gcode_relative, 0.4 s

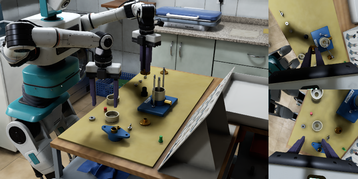R 409 -187 120, 0 -1 -100, 98 21 0, 77. L 489 81 183, -1 0 -100, 94 -35 -1, 17. Base. Camera 915 -1215 713, -31 85 -42, 94 35 1

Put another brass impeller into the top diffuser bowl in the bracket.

T2 G91 G1 X58.8 Y-13.8 Z38.9 A0.2 B0.1 C9.9 S0.0
